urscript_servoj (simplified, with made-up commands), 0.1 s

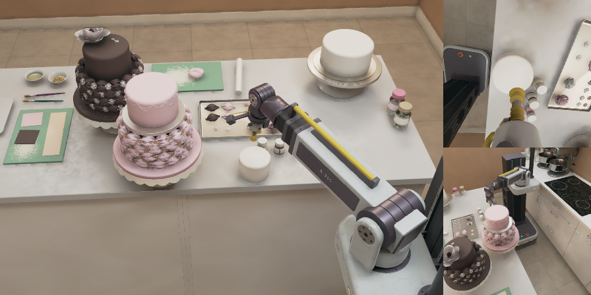R joints 57 97 23 23 2 -90 -82, 352 -454 157, 9 -9 -99, 42 -90 12, 40. Torso joints 691. Camera 537 854 1374, -4 -72 -69, -100 6 0
servoj([0.9944, 1.6984, 0.023, 0.023, 0.0292, -1.5770, -1.4268])
rq_move(0)
set_torso([0.691])

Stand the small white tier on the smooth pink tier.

servoj([1.0033, 1.6515, 0.020, 0.020, 0.0280, -1.5301, -1.4362])
